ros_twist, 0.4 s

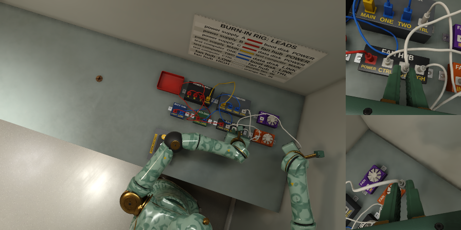R 690 -227 275, 52 -24 -82, -43 -90 0, 10. L 657 4 98, 56 16 -81, 28 -96 0, 10. Base. Camera 355 206 1272, 16 10 -98, 56 -83 1

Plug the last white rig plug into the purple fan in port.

right_twist: {linear: {x: 0.000, y: 0.000, z: 0.000}, angular: {x: 0.00, y: 0.00, z: 0.00}}
right_gripper: {position: 0.000}
left_twist: {linear: {x: 0.013, y: -0.001, z: -0.015}, angular: {x: 0.01, y: 0.00, z: 0.00}}
left_gripper: {position: 0.000}
cmd_vel: {linear: {x: 0.000, y: 0.000}, angular: {z: 0.000}}
